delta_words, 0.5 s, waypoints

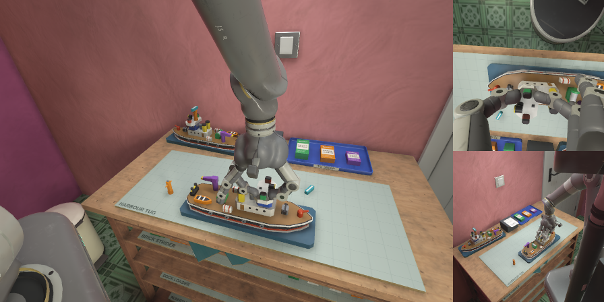R 66 387 407, 5 100 -2, -94 5 33, 21, tips 0 -25 158, 30 98 175, 0 19 160, -30 97 175. Base. Camera 505, -3 53 85, 100 5 0

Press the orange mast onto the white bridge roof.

R left 3 up 14 away 2 open 7t500498500i500526483m500505500r500527483 B500500500
